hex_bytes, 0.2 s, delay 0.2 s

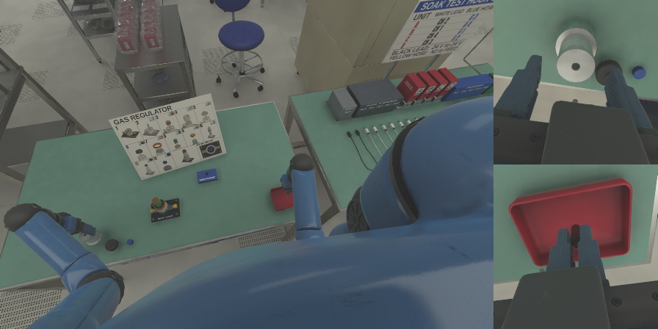R 184 845 349, 0 100 0, 98 0 22, 11. L -604 799 159, 0 100 0, 98 0 22, 71. Base. Camera 916, 0 87 49, 100 0 0

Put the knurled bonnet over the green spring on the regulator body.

800800800800800800FFF7FE8029978008008003FE800800800
